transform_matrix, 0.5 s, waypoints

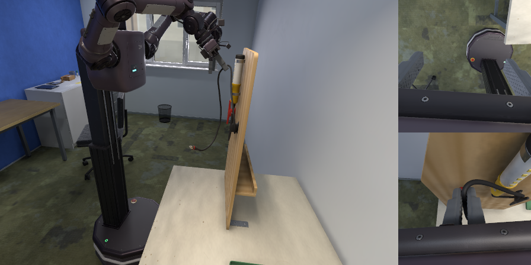R 578 -81 640, 66 10 -74, 23 -97 7, 6. L 464 326 562, 0 0 -100, 0 -100 0, 110. Base. Camera 652 -982 760, -16 89 -43, 98 21 6
right matrix: 0.714 0.233 0.660 0.578 0.221 -0.970 0.103 -0.081 0.664 0.072 -0.744 0.640; gripper: 0.006
left matrix: 1.000 0.000 -0.002 0.464 0.000 -1.000 -0.001 0.326 -0.002 0.001 -1.000 0.562; gripper: 0.110
base: 0.000 0.000 0.000

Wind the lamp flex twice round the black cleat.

right matrix: 0.671 0.341 0.658 0.569 0.344 -0.930 0.131 -0.013 0.657 0.139 -0.741 0.537; gripper: 0.005
left matrix: 1.000 0.000 -0.001 0.464 0.000 -1.000 -0.001 0.327 -0.001 0.001 -1.000 0.562
